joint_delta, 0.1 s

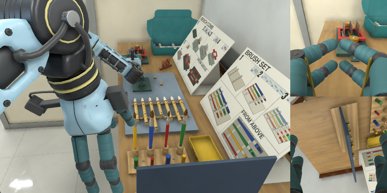R joints 113 80 -86 125 98 -99 -24, 410 -306 305, 26 0 -97, 33 94 9, 112, tips 19 -66 131, 19 66 131, -19 66 131, -19 -66 131. L joints 76 24 -126 45 33 -93 -141, 596 490 92, 16 98 -11, 99 -16 0, 1, tips 19 9 129, 19 -9 128, -19 -9 128, -19 9 128. Torso joints 689. Base. Camera 396 -553 583, 21 79 -57, 97 -24 2

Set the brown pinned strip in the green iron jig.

R500500500501500500500500r500500500 L553548489618476478507499t500497499i500505499m500504499r500497499
